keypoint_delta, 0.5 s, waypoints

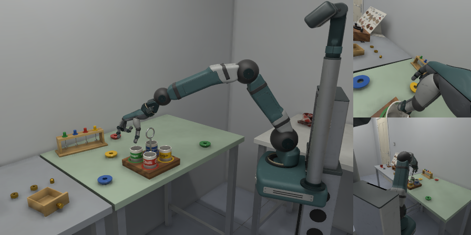R -215 489 1208, -23 94 -24, -92 -13 37, 44, tips 15 6 125, 15 87 125, 6 43 74. Base. Camera 614, 0 31 95, 100 0 0

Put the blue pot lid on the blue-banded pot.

R422564372534489478521504471t500501500i500500500m500501499
